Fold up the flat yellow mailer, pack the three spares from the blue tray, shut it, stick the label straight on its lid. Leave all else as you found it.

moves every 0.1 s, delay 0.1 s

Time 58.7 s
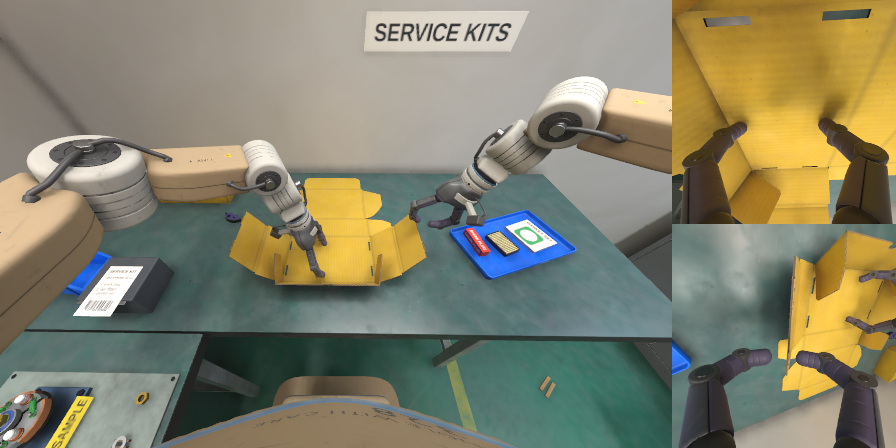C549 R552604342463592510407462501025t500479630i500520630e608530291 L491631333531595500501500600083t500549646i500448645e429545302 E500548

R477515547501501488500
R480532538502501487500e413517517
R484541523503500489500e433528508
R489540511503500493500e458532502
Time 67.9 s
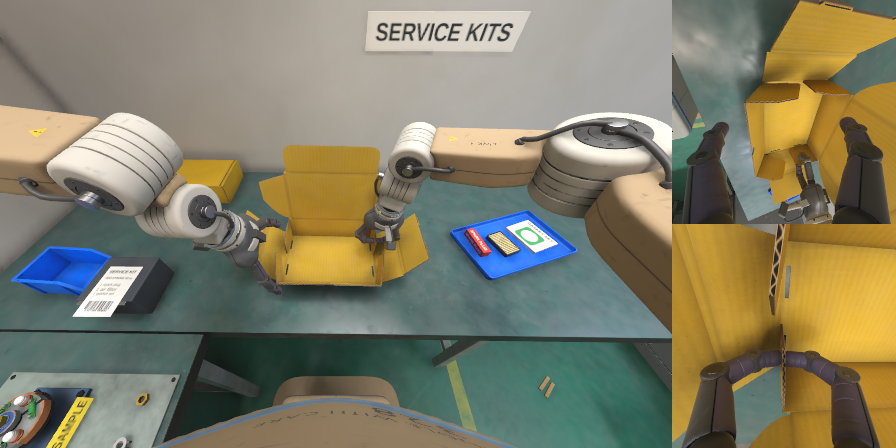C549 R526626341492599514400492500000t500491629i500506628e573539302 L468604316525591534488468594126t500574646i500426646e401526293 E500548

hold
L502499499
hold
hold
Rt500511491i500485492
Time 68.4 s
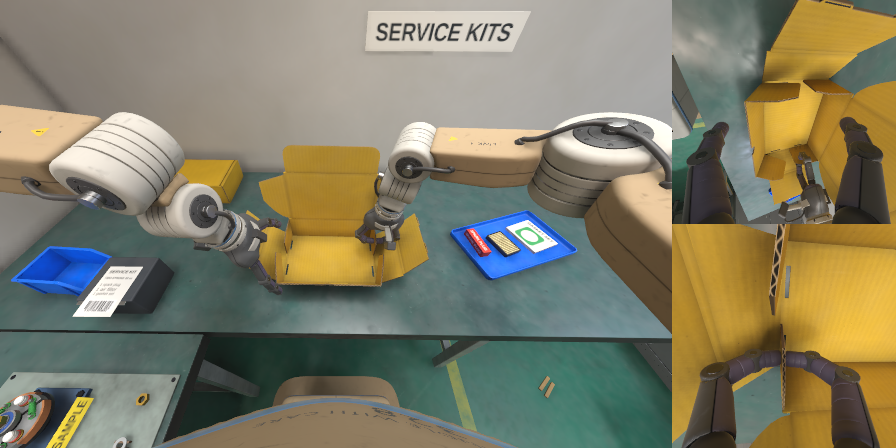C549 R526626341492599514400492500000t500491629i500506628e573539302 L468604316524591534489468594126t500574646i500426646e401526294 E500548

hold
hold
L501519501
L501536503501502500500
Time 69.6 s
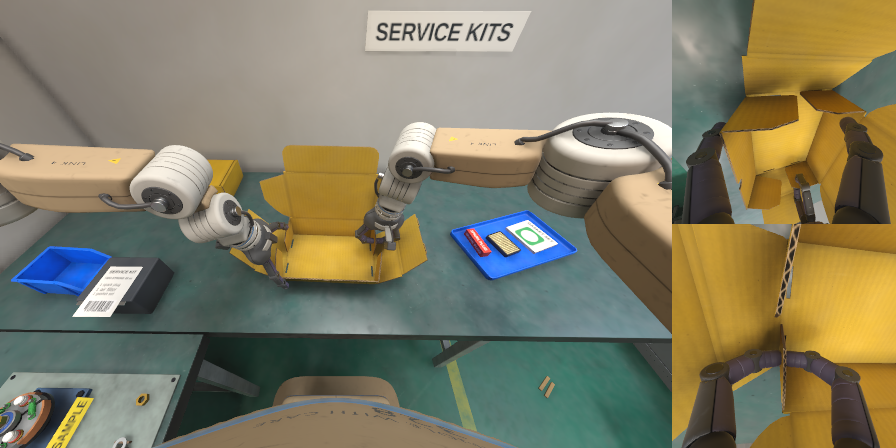C549 R526626341492599514400492500000t500491629i500506629e573539302 L468618326525591533490468594126t500574646i500425646e401538295 E500548

L501505501496499500500i500501501
L501503500494499500500
L501502499493500500500i500502501
L501502498493500500500
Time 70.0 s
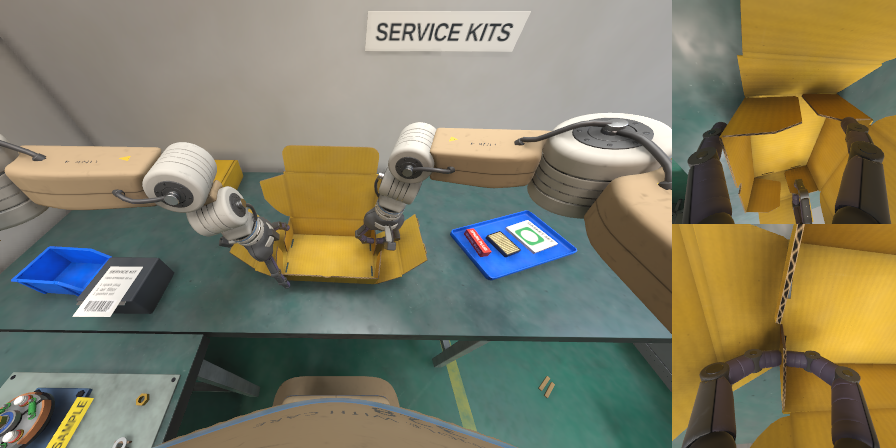C549 R526627341492599514400492500000t500491629i500506629e573539302 L469620327525593527490475596126t500576645i500425647e402539296 E500548

hold
Lt500497502
Lt500496502i500500499
hold
Lt500491502i500504500
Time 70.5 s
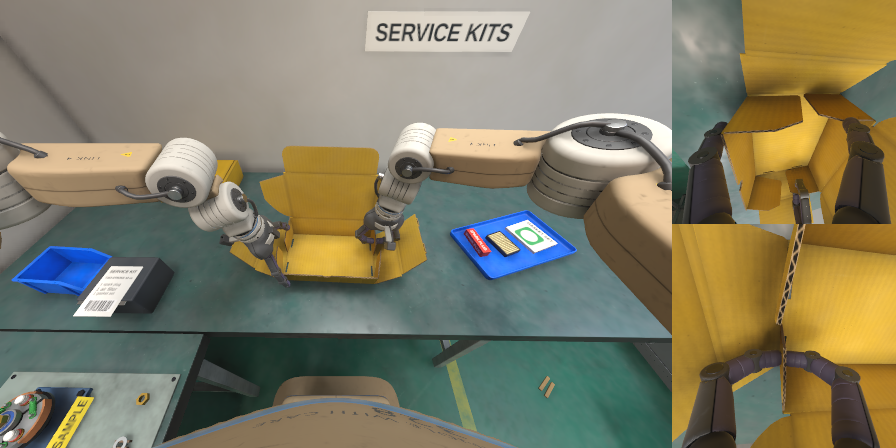C549 R526627341492599514400492500000t500491629i500506629e573539302 L469620327525593525490477597126t500577645i500427647e402539296 E500548

L499504500t500492501i500505500
L499504502i500506500
R501500500 L499503502t500493501i500499500
L500503502t500494503i500505502
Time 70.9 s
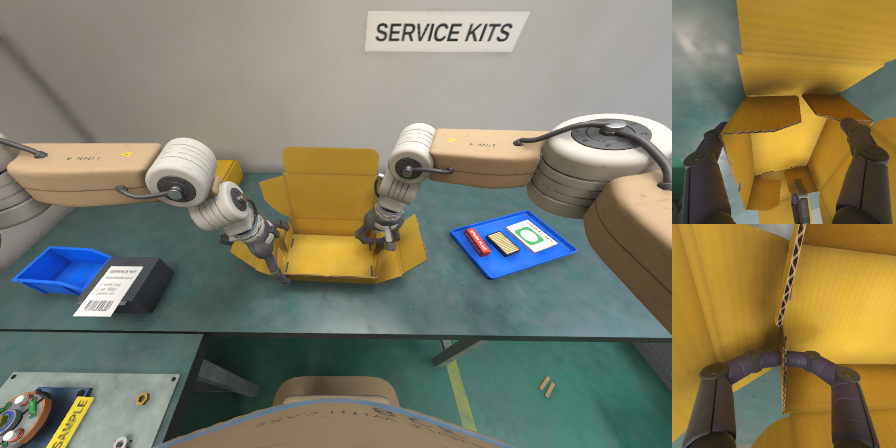C549 R526627341492599514400492500000t500491629i500506629e573539302 L469620328525593525490476597126t500574644i500431646e402539296 E500548

L500503502t500491504i500512504
L500504502t500488505i500518505
Li500515503
L499505500t500489503i500513502
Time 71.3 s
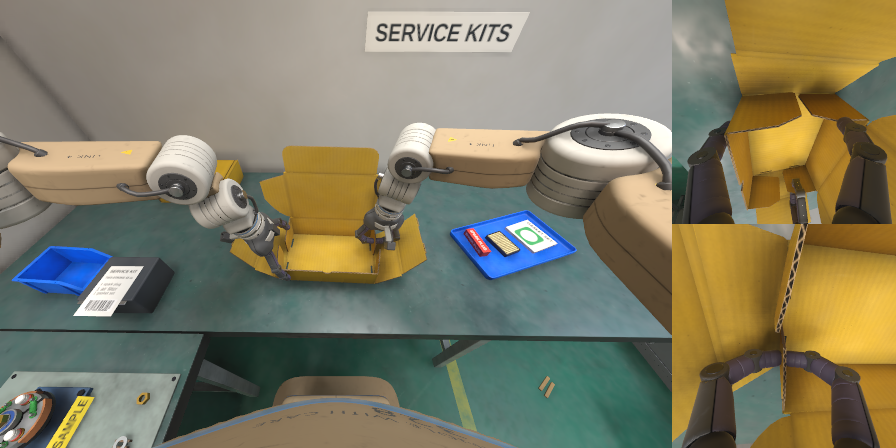C549 R526627341492599514400492500000t500491629i500506629e572539302 L469619329525593526490476597117t500570646i500437649e402539296 E500548

hold
Lt500490502i500511501
Lt500490502
R500499499500500500500 Lt500489501i500512500
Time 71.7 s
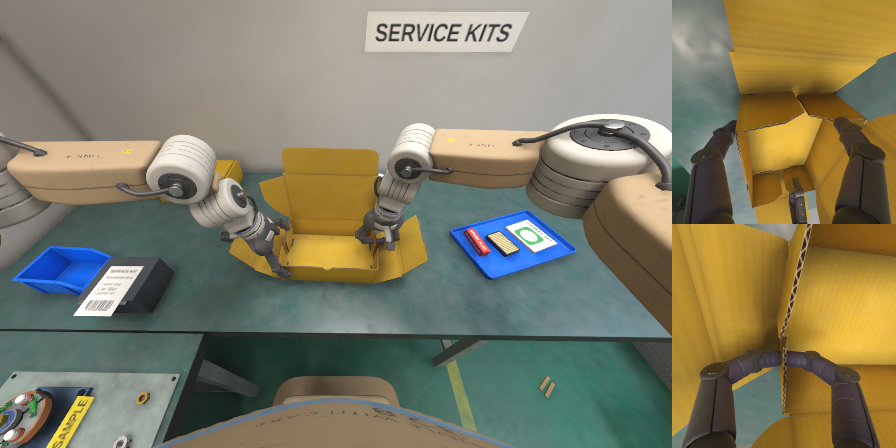C549 R526627341492599514400492500000t500491629i500506629e572539302 L469619329525593526490476596110t500567647i500441649e402539296 E500548

hold
Lt500488501i500512500
Lt500487502i500513500
R500499499500500500500 Lt500486502i500514500
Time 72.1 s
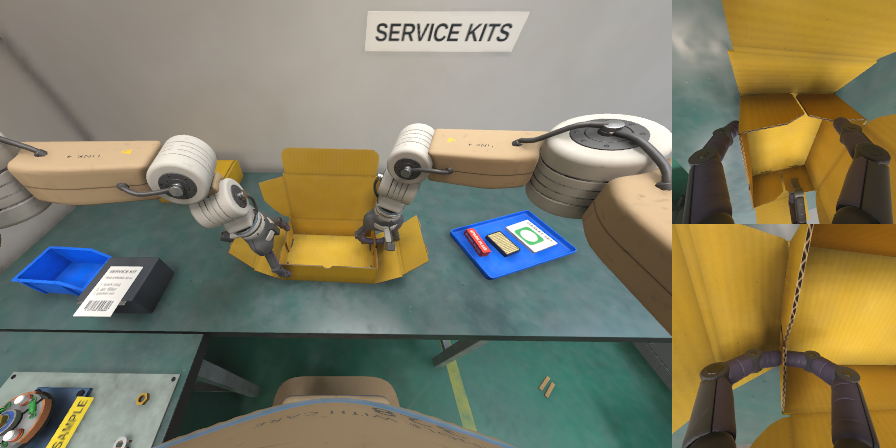C549 R526627341492599514400492500000t500491629i500506629e572539302 L469619329525593526490476596108t500567646i500442648e402539296 E500548

hold
Lt500485502i500514500
hold
hold
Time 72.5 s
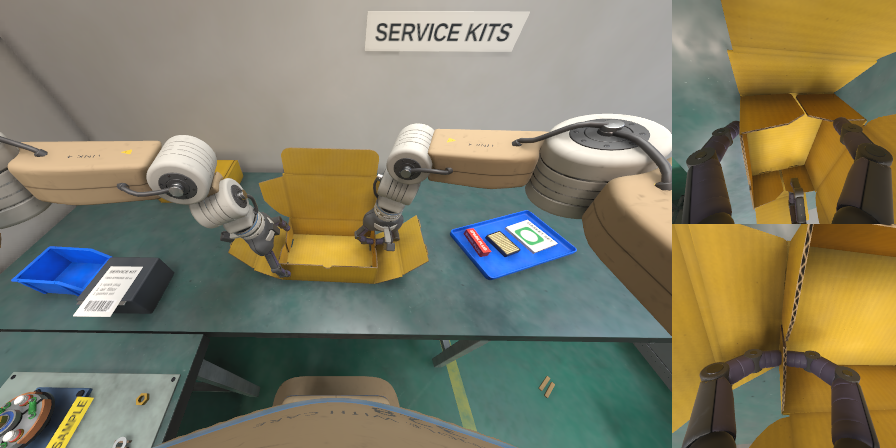C549 R526627341492599514400492500000t500491629i500506629e572539302 L469619329525593526490476596107t500566646i500443648e402539296 E500548

Rt500507495i500491496 Lt500488502i500510501
Rt500501500i500499500 Lt500490502i500507501
Rt500498500i500502500 Lt500492501i500504500
Rt500496500i500504500 Lt500493501i500503500
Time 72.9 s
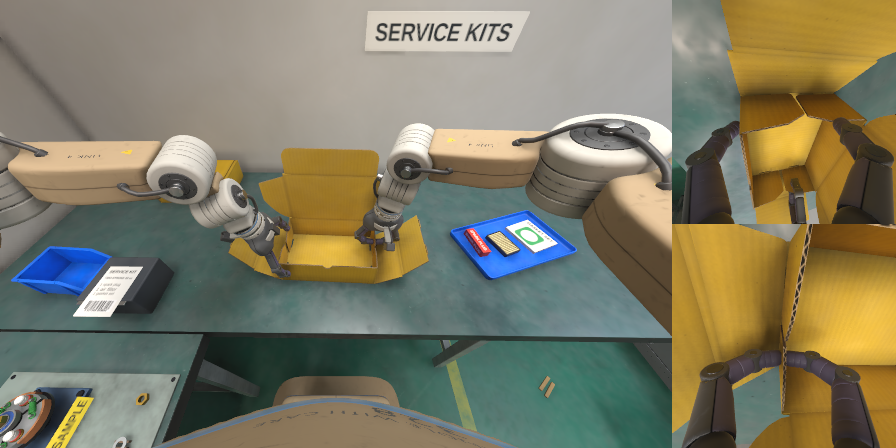C549 R526627341492599514400492500000t500491629i500506629e572539302 L469619329525593526490476597106t500566645i500443647e402539296 E500548

Rt500490501i500510500 Lt500494501i500502500
Rt500488501i500515501 Li500501500
Rt500492500i500511501 Lt500495502
Rt500497500i500506501 Li500501500
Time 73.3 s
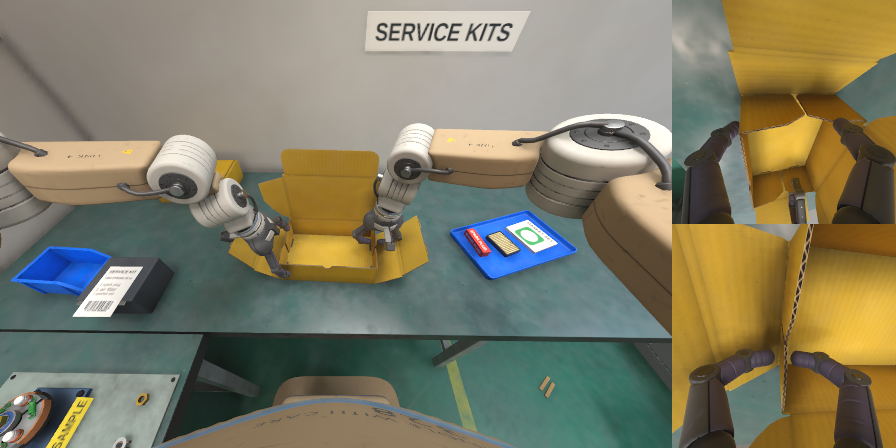C549 R526627341492599514400492500024t500479630i500519630e572539302 L468619329525593525490476597108t500566645i500441647e402539296 E500548

Li500501500
Lt500495501i500501500
R501491499500500501500 Li500501500
R502475499
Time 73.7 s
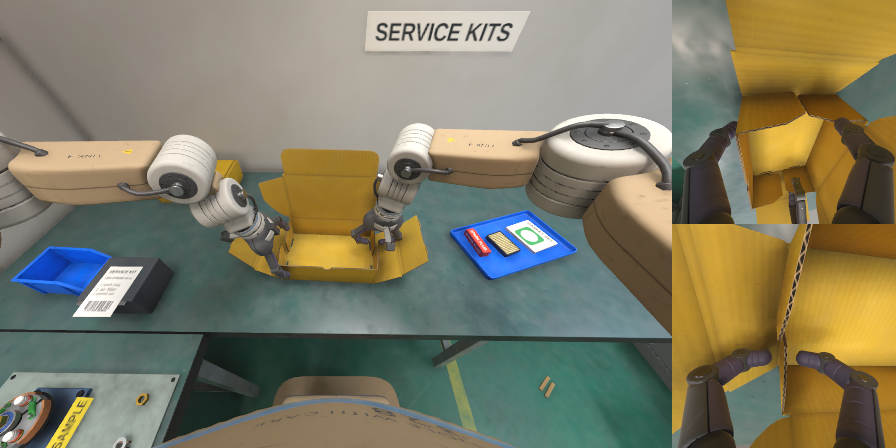C549 R526627341492599514400492500025t500479630i500520630e572539302 L468619329525593525490477597110t500567645i500441647e402539296 E500548

R503459497500500503500 Li500501500
R504449492500498508500e526468494
R505447486501496512500e539469490 Li500501500
R507454482501495514500e546481487
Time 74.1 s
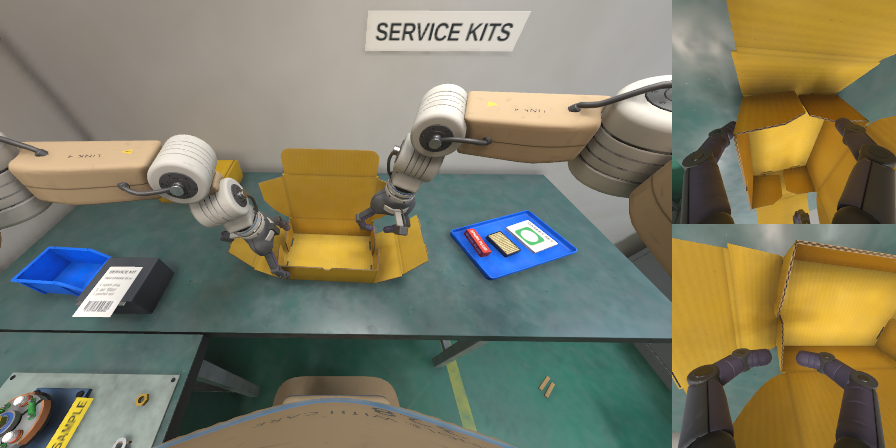C549 R527606338481597515402482497025t500479630i500520630e584527299 L469619329525593525490477597111t500568644i500440646e402539296 E500548

R506466484501495513500e541491487
R503482490
hold
hold
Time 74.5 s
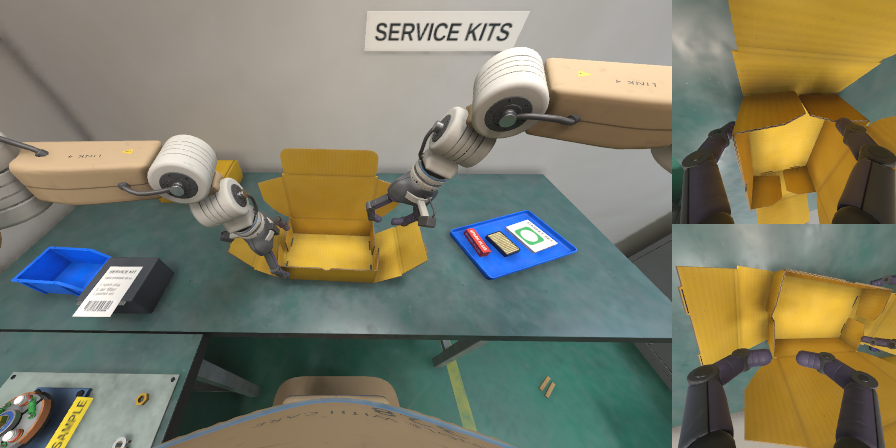C549 R528598334470594515405471493025t500479630i500520630e594524296 L468619329525594525490477597112t500568644i500440646e402539296 E500548

hold
R500499499t500499502i500502502
Rt500489510i500512510
Rt500472516i500531517
Rt500455514i500545514
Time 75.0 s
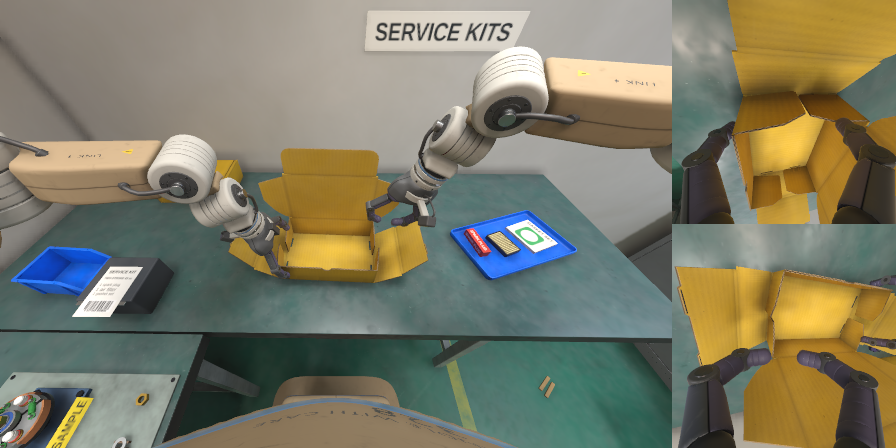C549 R528598334470594514405471493030t500476633i500523633e595524296 L468619329525593525490477597112t500568644i500439646e402539296 E500548

Rt500462507i500541506
Rt500475501i500526500
Rt500488498
hold
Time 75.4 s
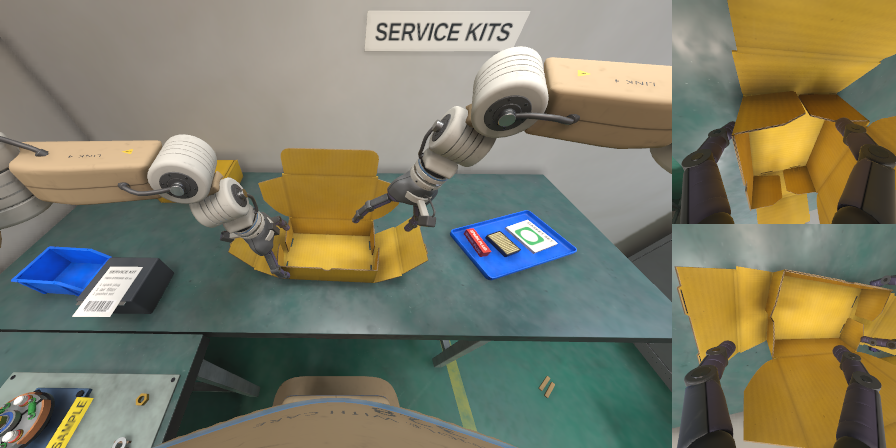C549 R528598334470594514405471493122t500431647i500570647e595524296 L468619329525593525490477597112t500568644i500439646e402539296 E500548

hold
R505498501502494500500t500510500i500489500
R510498503504488499500t500514500i500488500
R514497504506483499500i500490499
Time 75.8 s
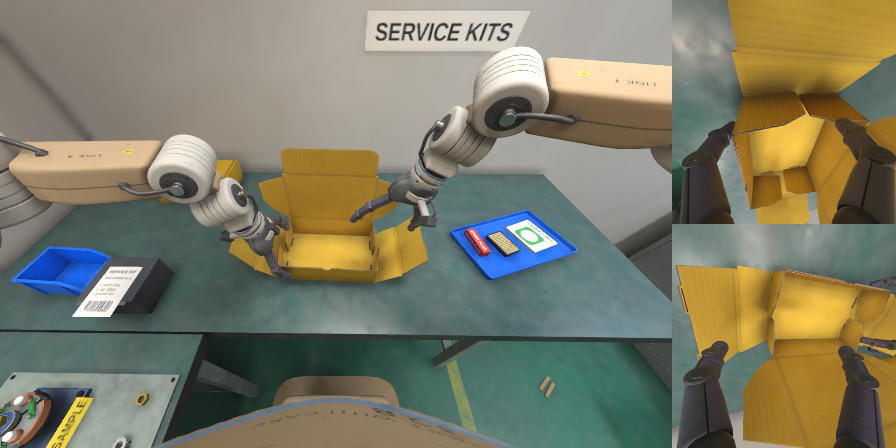C549 R529598334469594514405471490126t500428646i500572647e595524295 L468619329525593525490477597112t500568644i500439646e402539296 E500548

R516497504507481498500t500508499i500491499
R517497504507481498500t500505500i500489500
R517497504507482499500t500505500i500488500
R520499501504489501500t500505500i500488500
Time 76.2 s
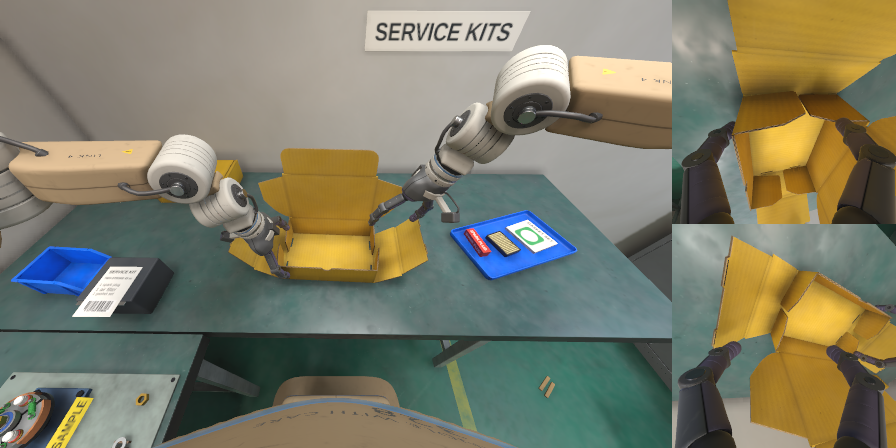C549 R535597336468593515411475463098t500442646i500557647e600523293 L468619329525593525490477597112t500568644i500439646e402539296 E500548

R523502498500498504500t500507500i500489500
R527504495496507507500t500507500i500490500
R529506493493514510500t500508500i500495500
R531507492492517511500t500508500i500496500
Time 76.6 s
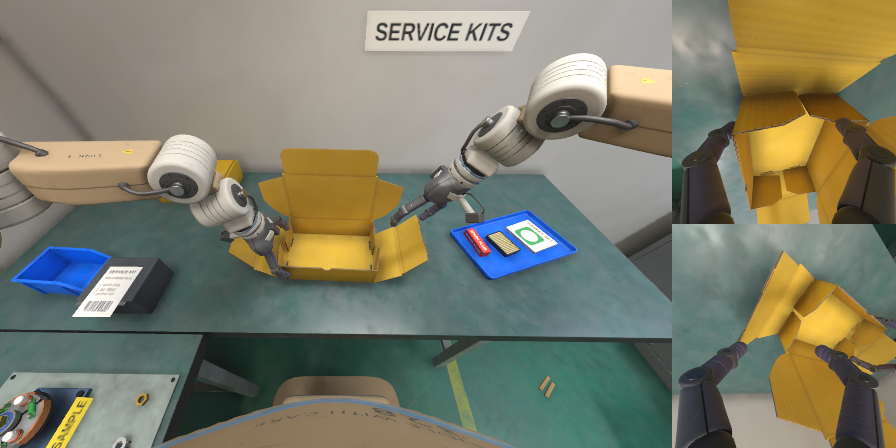C549 R545598336462591514414471458078t500449646i500544647e610526289 L468619329525593525490477597112t500568644i500439646e402539296 E500548

R530507492492517510500t500508500
R529509491492517510500t500499500i500494499
R528511491493516511500t500507500i500483498
R527516493494513511500t500504500i500494500
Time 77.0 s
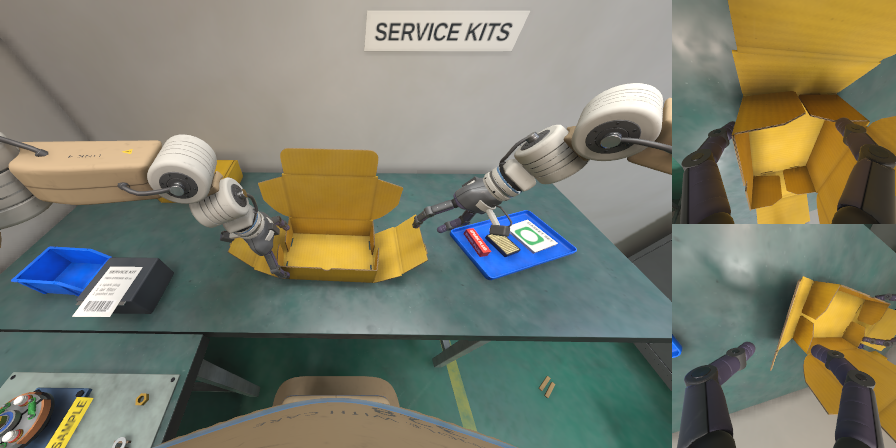C549 R557601333452586514413454484065t500458646i500539647e623533279 L468619329525594525490477597112t500568644i500439646e402539296 E500548

R523519494495509510500t500503500i500504501
R517523496496506509500e510513489
R509522497497504507500i500507500
R500520498499502505500
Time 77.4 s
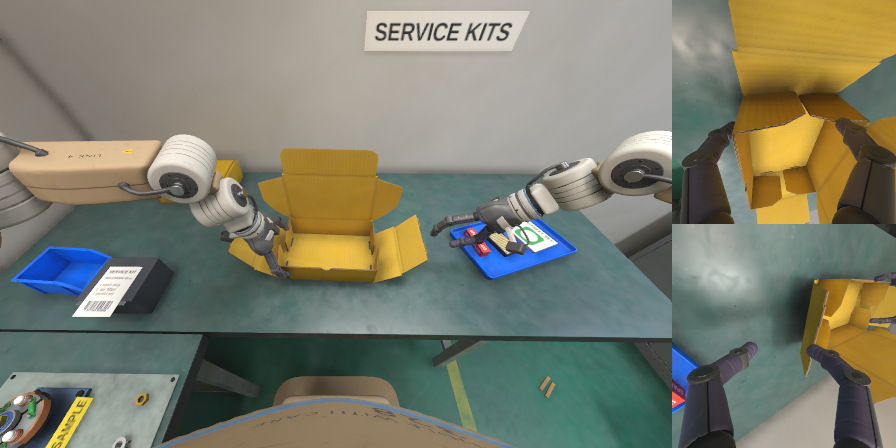C549 R567610331441579516420440501059t500460646i500536647e630540271 L468619329525594525490477597112t500569644i500439646e401539296 E500548

R493518499500501503500
R491515500500501502500
R490510500500500501500
R481495500500499501500
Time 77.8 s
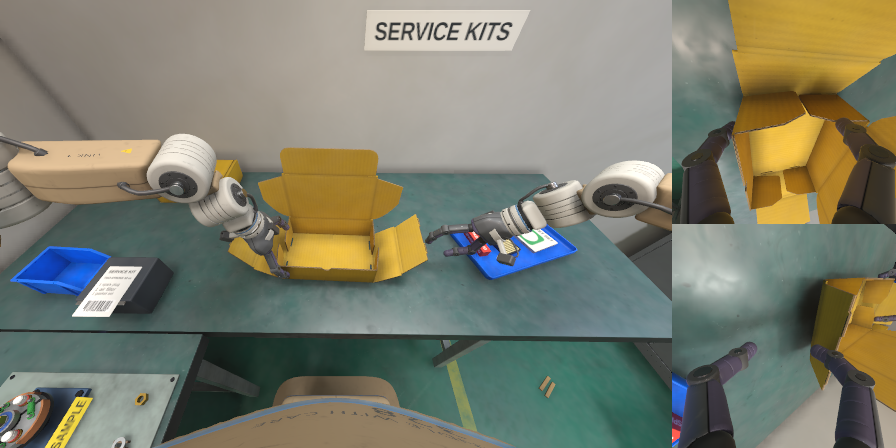C549 R566618331437576516423436504063t500460646i500539646e630544271 L468619329525594525490477597112t500569644i500439646e402539296 E500548

R471479501499499500500
R468476503
R471481505
R471484506500500498500
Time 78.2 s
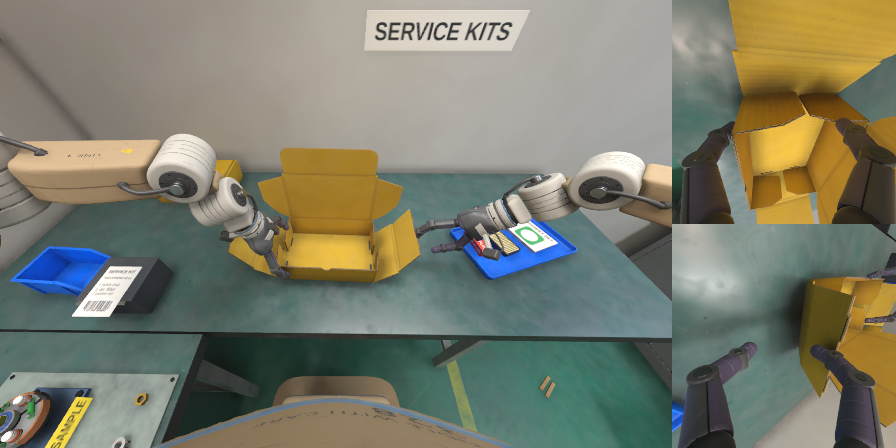C549 R554612332437576515423436503063t500460646i500539646e626543276 L468619329525594525490477597113t500569644i500439646e402539296 E500548

R467485507500500496500
R458487508500500495500
R453491508500500493500e463488532
R457497507500500493500
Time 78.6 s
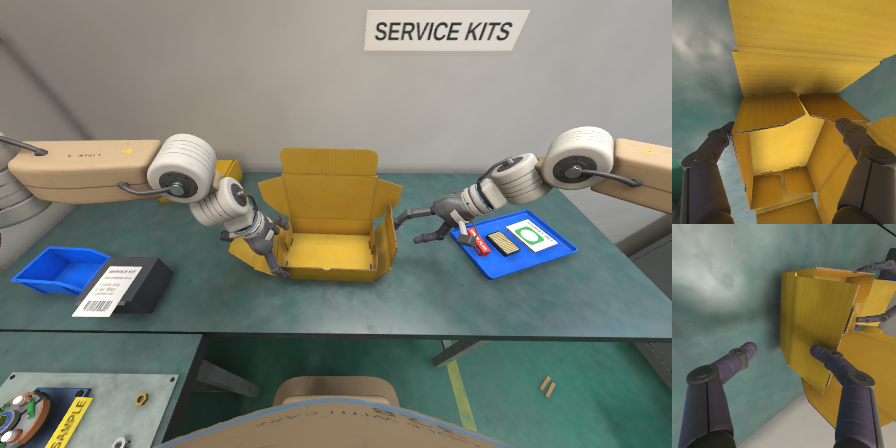C549 R542607335440579514421439503062t500460646i500539646e619541284 L468619329525594525490477597113t500569644i500439646e402539296 E500548

R464502507500500492500i500502501
R471508507500500491500
R474512506500500489500
R479517506500500486500i500503501
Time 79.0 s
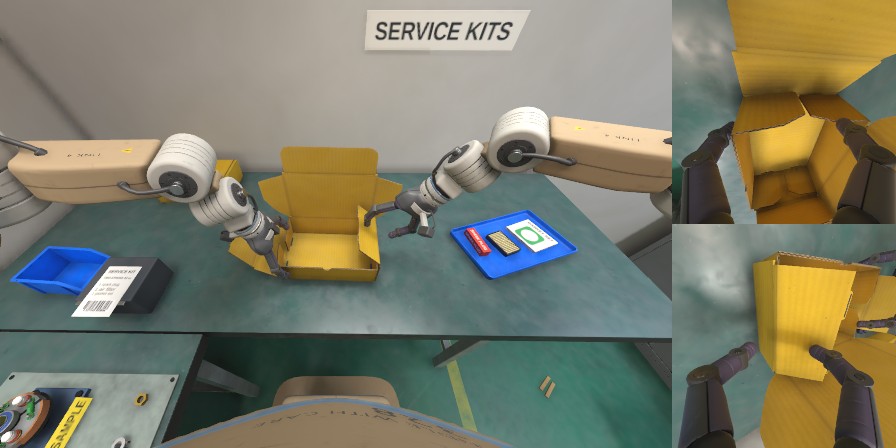C549 R527608338450585513414449503062t500460646i500538647e603537294 L468619329525594525490477597113t500569644i500439646e402538296 E500548

R484518506500500485500
R491512503500501490500i500503500
hold
R501500499
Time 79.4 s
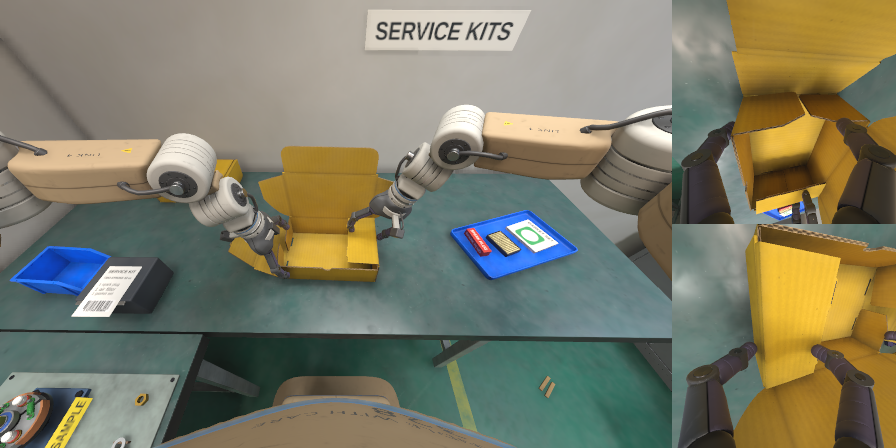C549 R521615341466593513406465504064t500460646i500541647e587536300 L469619329525593525490477597113t500569644i500439646e402538296 E500548

hold
Ri500499500
R500499499500500499500t500504500i500497500
R499505499501500494500t500505500i500495500
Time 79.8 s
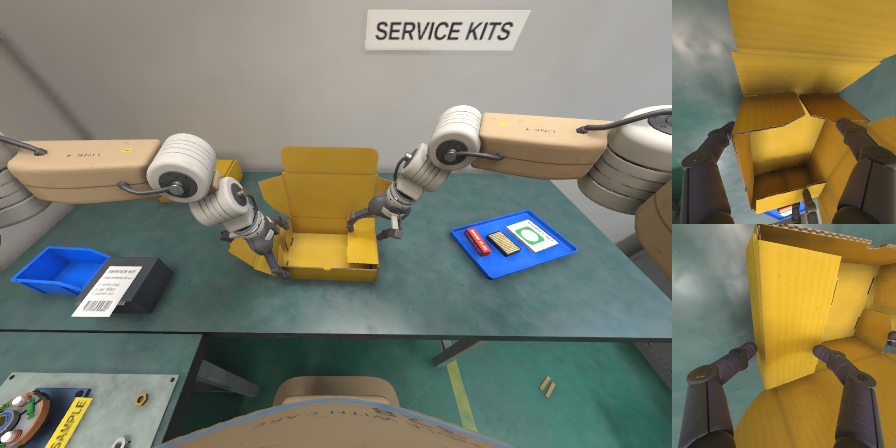C549 R521615341466593513406465504065t500460646i500542647e586536300 L468619329525593525490477597113t500569644i500439646e402538296 E500548

R497511499502500487500t500505500
R497512498502501484500t500505500i500495500
R498508498503501485500t500502500
R500506498503501487500t500506499i500492499
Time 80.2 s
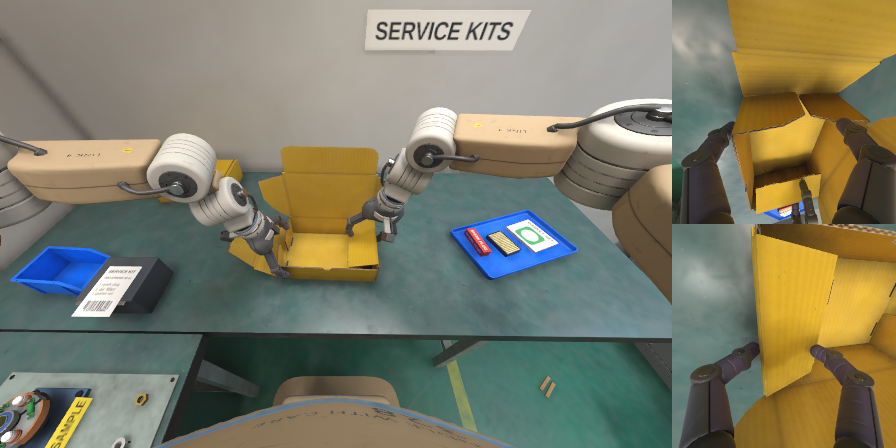C549 R520619341480597515402479504058t500464646i500538647e577535301 L468619329525594525490477597113t500569644i500439646e402538296 E500548

R501505499503500489500t500507499i500491499
R503506499503500492500t500507499
R503506498503500495500t500507499i500492499
R504506498503500498500t500508499i500491499
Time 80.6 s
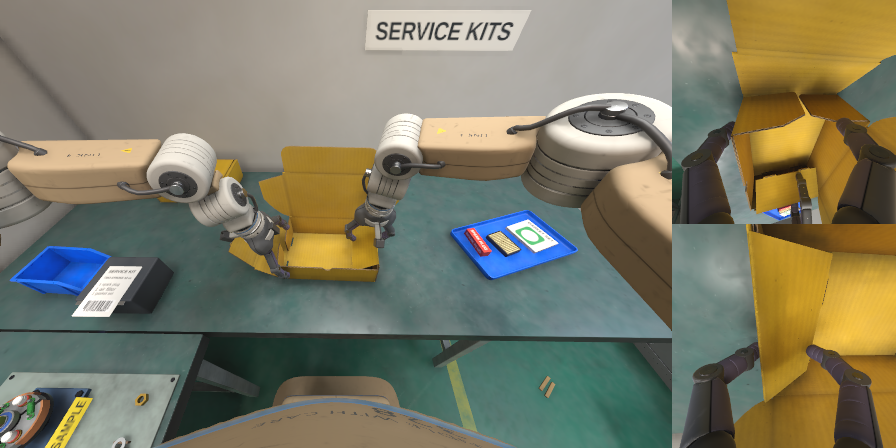C549 R521622341496598520400495504046t500470646i500533646e567535301 L468619329525593525490477597113t500569644i500439646e402538296 E500548

R504505498503500499500t500508499i500489498
R504504498503501500500t500508499i500488498
R504504498503501502500t500509498i500487497
R504504498503500503500t500510498i500487497
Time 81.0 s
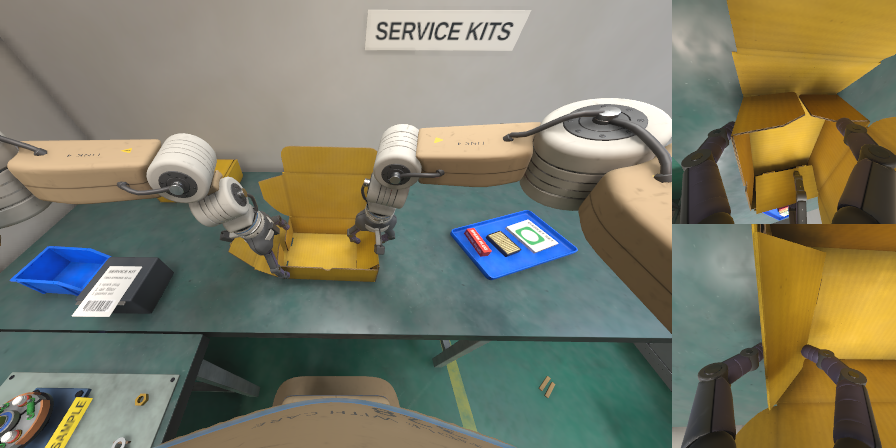C549 R523624341497597524400496504033t500476645i500525645e570536302 L468619329525593525490477597113t500569644i500439646e402538296 E500548

R504503498503500504500t500510498i500488497
R504503498504500505500t500510498i500486497e515502500
R505503498504500505500t500510498i500484496
R505503498503500504500t500510497i500481494
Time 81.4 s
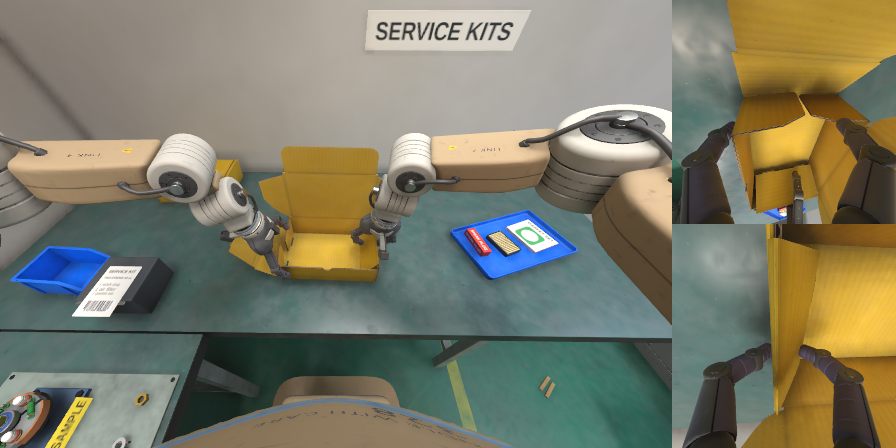C549 R524626341491595529401490504025t500482644i500524645e576537301 L468620329525593525490477597113t500569644i500439646e402539296 E500548

R505503498503500503500t500510497i500479493
R504502498503501501500t500509497i500476492
R503501498503501499500t500509497i500475491
R503500499502500502500t500509497i500473490
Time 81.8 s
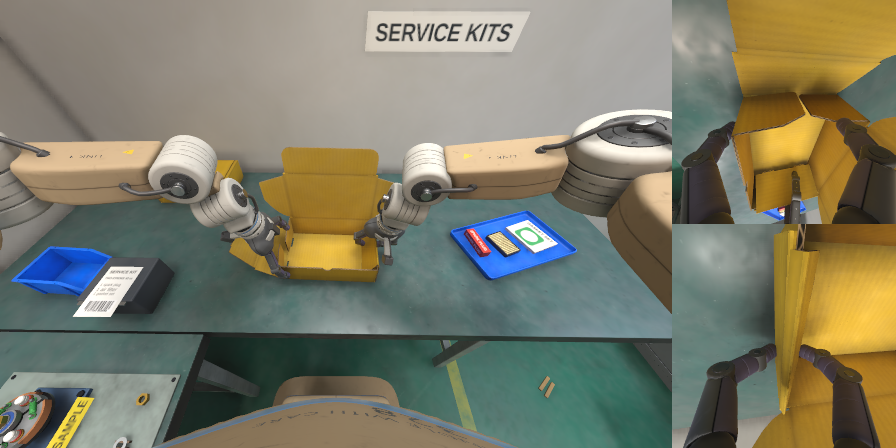C549 R525627341488594533401486504021t500486643i500524646e579538301 L468620329525593525490477597113t500569644i500439646e402539296 E500548

R504499499501500507500t500510497i500473489
R504499499500500507500t500511496i500472488
R504499499500500504500t500512496i500470487
Rt500512496i500469486
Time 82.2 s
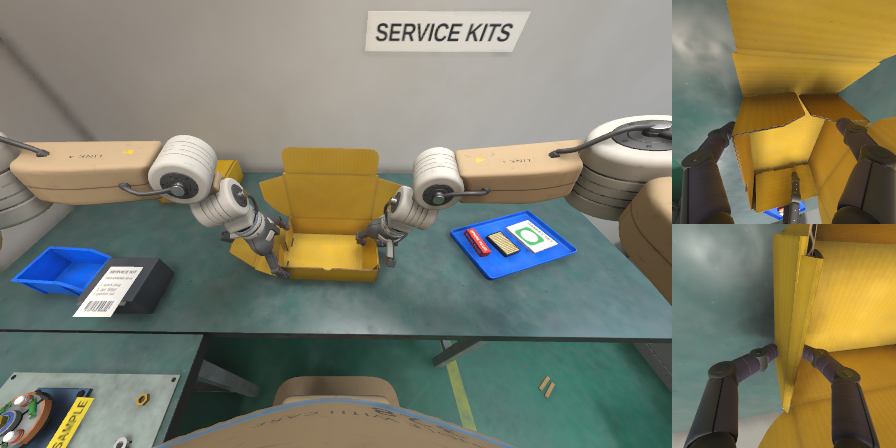C549 R525627340483592535402480504019t500487643i500522646e584539301 L468620329525593525490477597113t500569644i500439646e402539296 E500548

R502499499t500512495i500467484
hold
Rt500513494i500465482
R502499499500500502500
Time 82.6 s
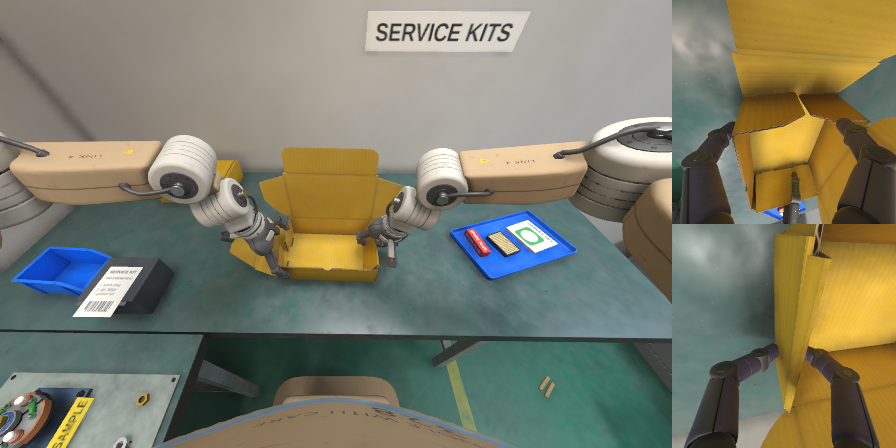C549 R526627340482592535402479504017t500488643i500522646e585539300 L468620329525593525490477597113t500569644i500439646e402539296 E500548

R502498499500500504500t500516493i500463480
R502498499500500506500
R502497499500500507500t500517493i500462479
R502497499i500461477
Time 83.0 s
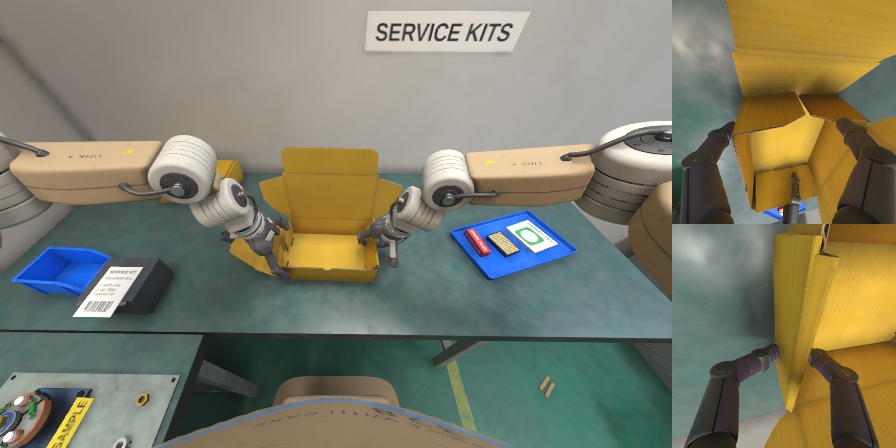C549 R526627340477591535404474504015t500488643i500520646e590541299 L468620329525593525490477597113t500569644i500439646e402539296 E500548

Rt500517492i500460476
hold
hold
hold
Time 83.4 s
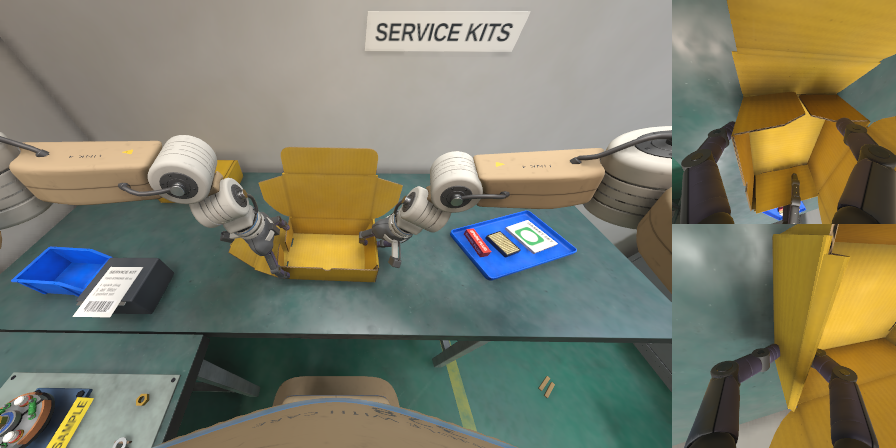C549 R526627340475590535404472503013t500489643i500519646e590541299 L468620329525593525490477597113t500569644i500439646e402539296 E500548

R501497499501501503500
R501497499501501505500
R501497499500500506500
R501497499500500506500
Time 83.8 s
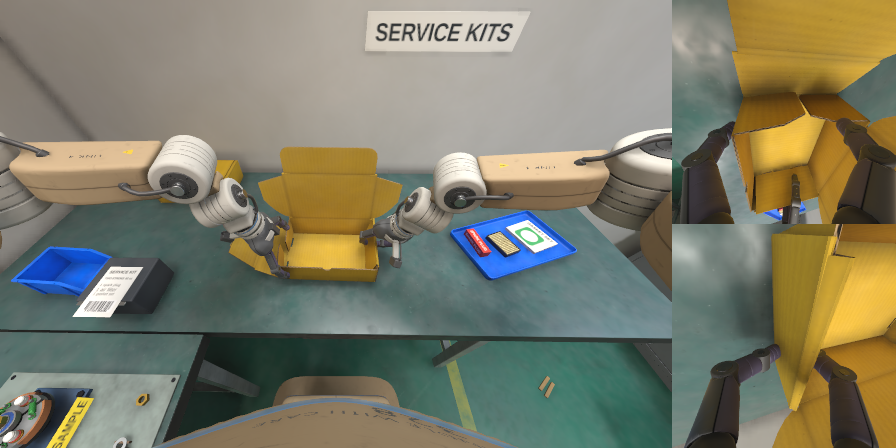C549 R526626340473589535405469504013t500490642i500519646e592541298 L468620329525593525490477597113t500569644i500439646e402539296 E500548

R501497499t500515494
hold
hold
hold
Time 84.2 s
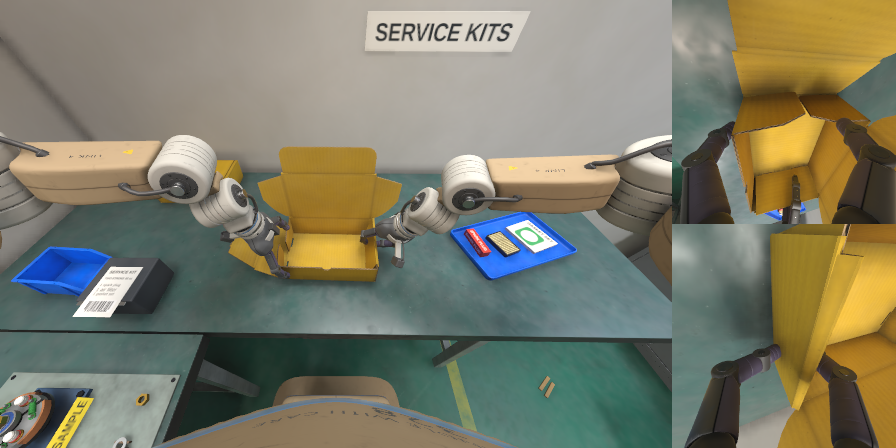C549 R526626340469588535406465504012t500490643i500519646e595542298 L468620329525593525490477597113t500569644i500439646e402539296 E500548

R501498499500500503500
R501498499500500504500
R501499499501500505500i500461475
R501498499501500505500
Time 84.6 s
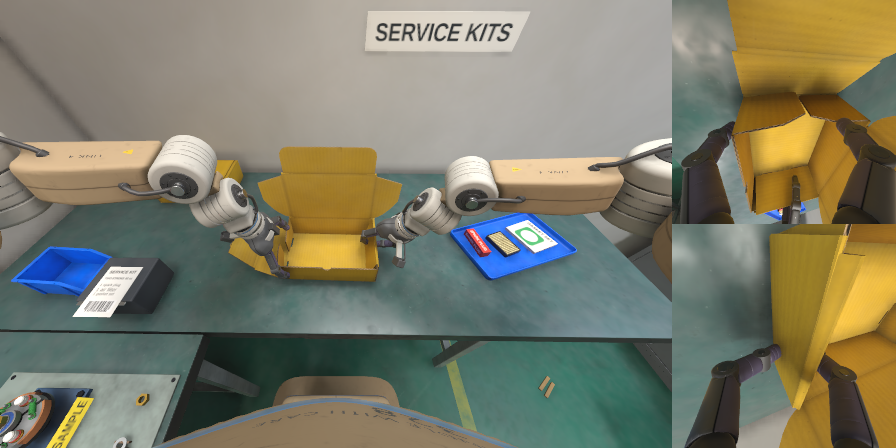C549 R526626340466587535407463504012t500490643i500519646e596543297 L468620329525593525490477597113t500569644i500439646e402539296 E500548

hold
hold
hold
R499499499500500496500t500513495i500460474
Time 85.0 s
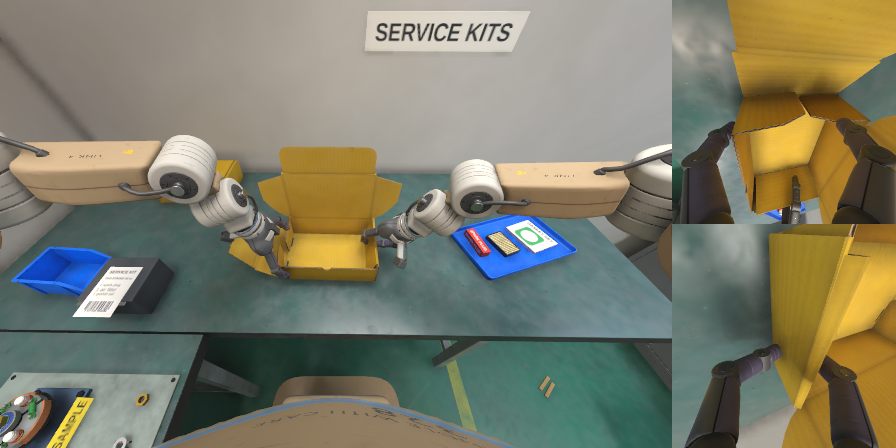C549 R526626340464586536408460503012t500490643i500519646e598544296 L468620329525593525490477597113t500569644i500439646e402539296 E500548

R498499499501501490500
R497499499502501487500
R498499499502501486500
R498499499503501487500t500516493i500463475
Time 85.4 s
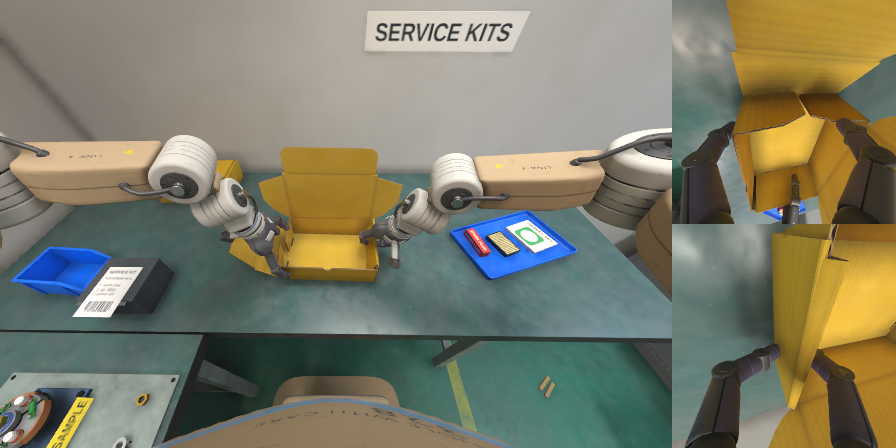C549 R526627340478590537403475504010t500489644i500516646e591541299 L468620329525593525490477597113t500569644i500439646e402539296 E500548

R499499499503501489500e471492505
R499500499503500490500
R500500499503500490500t500517492i500466477
R500499498502500493500
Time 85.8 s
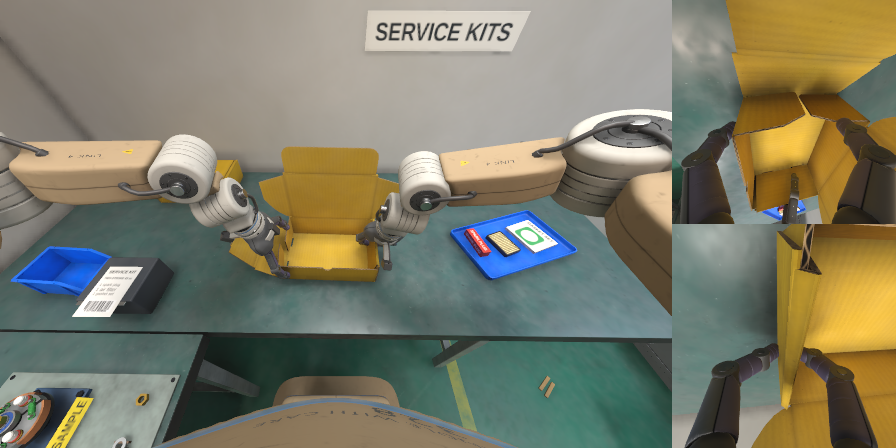C549 R526627341495591541400492504008t500489644i500513644e576538302 L468619329525593525490477597113t500569644i500439646e402539296 E500548

hold
R501499499
hold
hold
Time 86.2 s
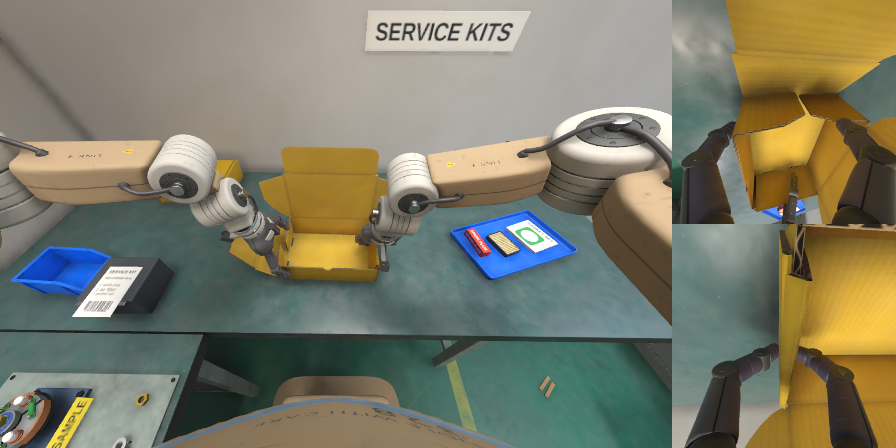C549 R526627341497591542400495504008t500489644i500513644e574537302 L468619329525593525490477597113t500569644i500439646e402539296 E500548

R501499498503500500500t500514493i500471481
R501500498506500500500t500510496i500476486
R501501497512500497500t500506498i500480489
R501501496519500494500t500504499i500483491
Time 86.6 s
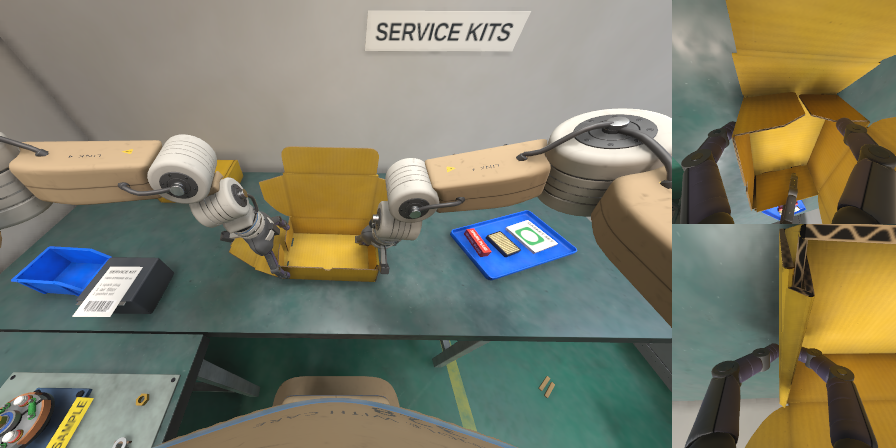C549 R526627341499587550400496504008t500489644i500513644e572538302 L468619329525593525490477597113t500569644i500439646e402539296 E500548

R500502496522500492500t500503499i500486493
R500503496521500493500i500488494e461511497
R501504496517500495500i500490496e462508495
R501504497512499496500t500504499i500492497
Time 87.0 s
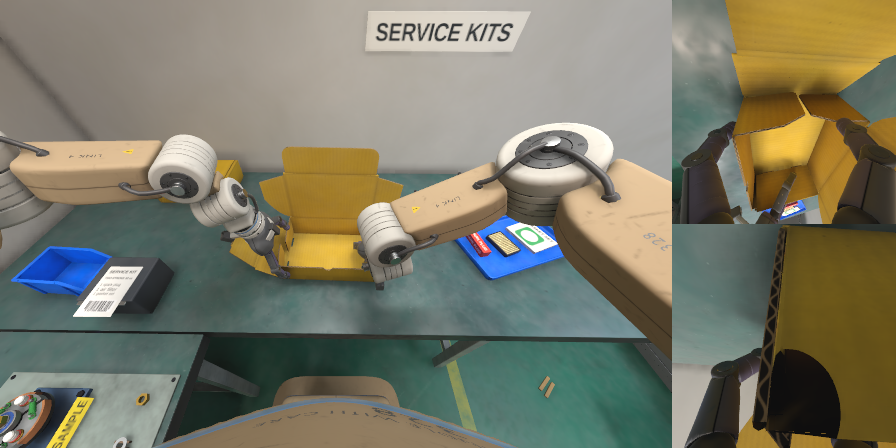C549 R526627340506569573400504504009t500487645i500513643e558542301 L469620329525593525490477597113t500569644i500439646e402539296 E500548

R502506497506500498500i500493497
R502507498t500503499
R502508498i500494498
R502509498
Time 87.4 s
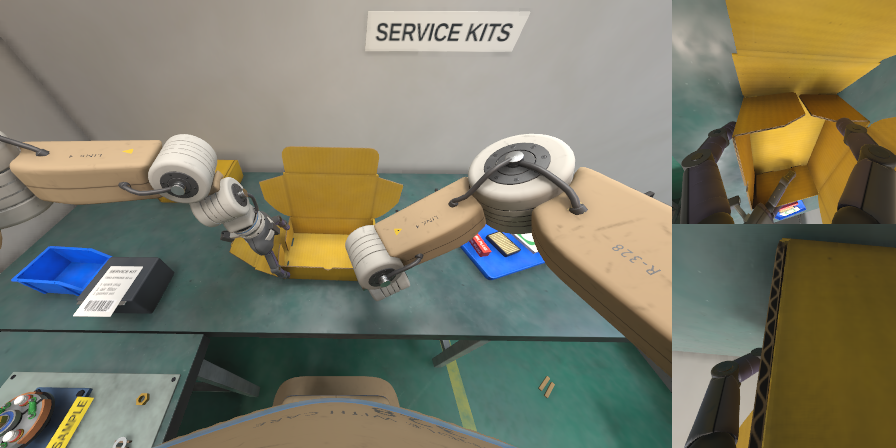C549 R526628340507565576400506504010t500486645i500512643e555545300 L469619330525593525490477597113t500569644i500440646e403539296 E500548

R502510498t500507497i500494499
R502511499
R502511499
R502511499
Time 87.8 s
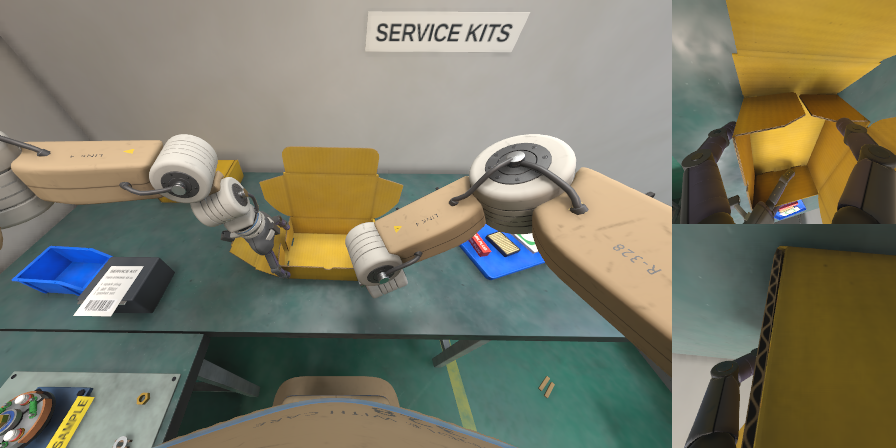C549 R526629341508567574400507504007t500487645i500510643e555545301 L469619330525593525490477597113t500569644i500440646e403539296 E500548

hold
Ri500497500
hold
hold
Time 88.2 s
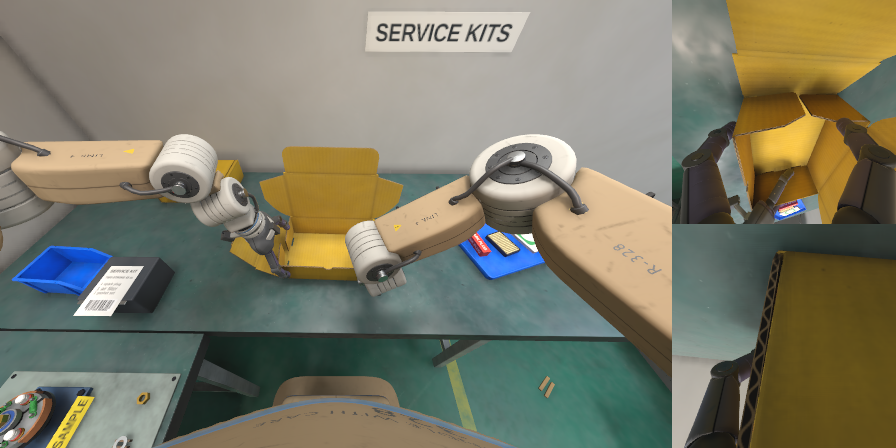C549 R526630340508568573400507505006t500487645i500509643e555545301 L469619330525593525490477597113t500569644i500440646e403539296 E500548

hold
R502510500
R502511500
R503512500
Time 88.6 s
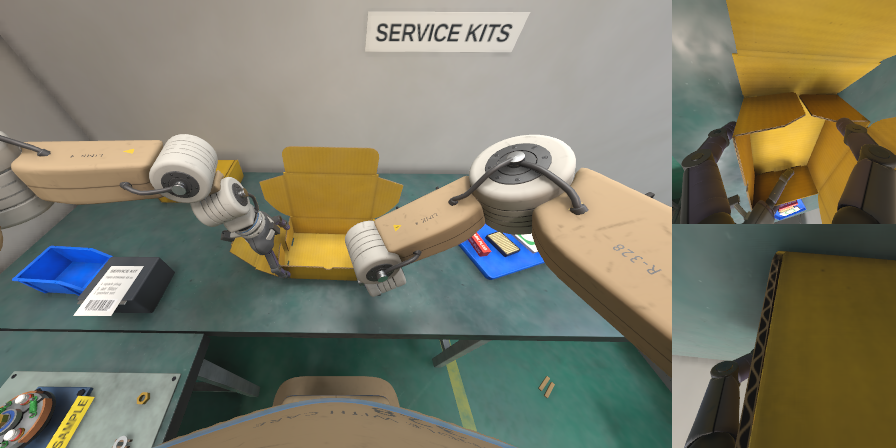C549 R526630340508568573400507505005t500486645i500508643e555545301 L469619330525593525490477597113t500569644i500440646e403539297 E500548

R503511500
hold
hold
R503512500
